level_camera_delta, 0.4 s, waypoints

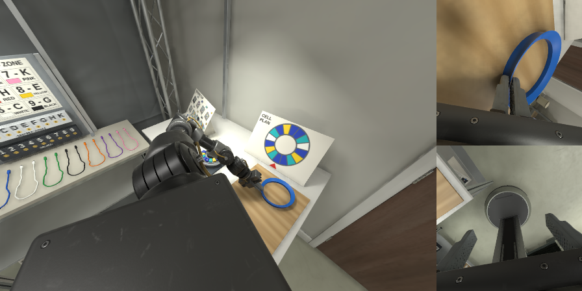R 268 389 -67, 0 100 0, 39 0 -92, 110. L 227 688 437, 68 72 -14, 71 -69 -14, 5. Base. Head 67 41. Camera 721, 0 66 75, 100 0 0

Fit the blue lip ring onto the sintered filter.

R500500500 L500495500500500500495 B500500500
